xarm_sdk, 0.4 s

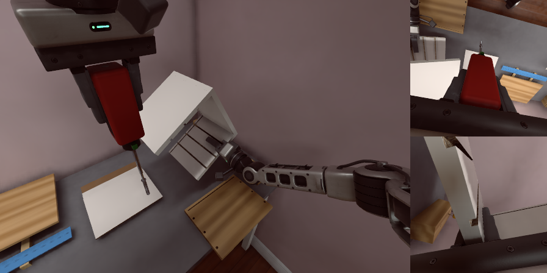R 641 -126 922, 86 51 -1, -26 45 85, 15. L 370 69 1232, 14 8 -99, -50 87 0, 42. Base. Head -10 38. Camera 127 -15 1352, 78 -14 -61, -17 -99 0
right.set_servo_cartesian([640.9, -125.7, 922.0, 90.5, 31.6, 120.9])
right.set_gripper_position(114)
left.set_servo_cartesian([369.7, 69.0, 1232.1, -180.0, 9.2, -149.9])
left.set_gripper_position(323)
base.move(0.0, 0.0, 0.0)
head.move(-9.8, 37.6)

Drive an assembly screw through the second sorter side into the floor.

right.set_servo_cartesian([654.4, -150.5, 928.5, 89.1, 46.6, 119.8])
right.set_gripper_position(0)
left.set_servo_cartesian([368.3, 69.1, 1233.6, -179.9, 9.3, -149.9])
left.set_gripper_position(245)
